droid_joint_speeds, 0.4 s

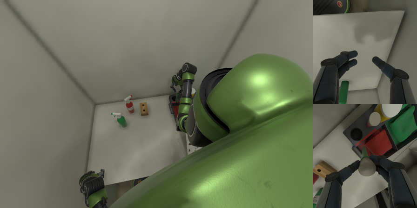R joints 46 18 95 32 -103 114, 444 -547 1052, -12 -6 -99, -86 -49 14, 18, tips 0 -16 144, 12 18 146, -12 20 147. L joints 0 -33 112 -39 -44 -100, 348 253 892, 30 -11 -95, 58 81 10, 34, tips 0 26 146, 12 -25 146, -12 -25 147. Torso joints 789. Base. Head -38 57. Camera 86 -45 1781, 42 -33 -84, -62 -78 0

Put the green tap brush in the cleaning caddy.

[0.45, 0.21, -0.33, -0.12, 0.30, 0.20, 0.97, 0.000, -0.002, 0.002, 0.000, 0.000, -0.003, 0.000, -0.002, -0.003, 0.00, 0.00, 0.00, 0.00, 0.00, 0.00, 0.73, 0.000, 0.000, 0.000, 0.000, 0.000, 0.000, 0.000, 0.000, 0.000, 0.000, 0.000, 0.000, 0.000, 0.00, 0.00]
